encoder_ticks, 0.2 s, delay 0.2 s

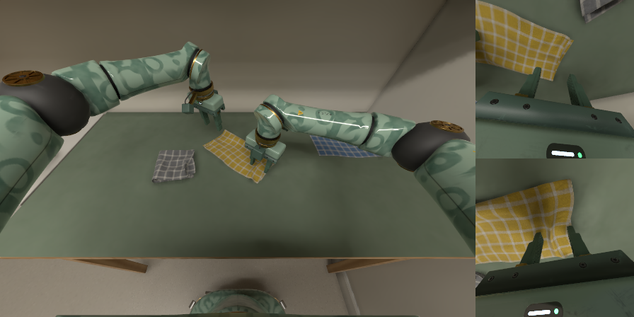R joints 92 24 -89 93 -132 102 73, 529 -76 817, 2 4 -100, -59 -80 -5, 46. L joints 107 14 -99 59 -110 92 -19, 659 90 892, 10 -10 -99, 59 81 -2, 50. Torso joints 225. Base. Head 0 50. Camera 194 0 1254, 64 0 -77, 0 -100 0
3095,2322,1037,3100,547,3203,2884,46,3264,2208,926,2716,792,3097,1829,50,225,0,0,2048,2048,2618

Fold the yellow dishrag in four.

3088,2321,1034,3098,544,3196,2885,46,3264,2207,926,2714,793,3097,1827,50,225,0,0,2048,2048,2618
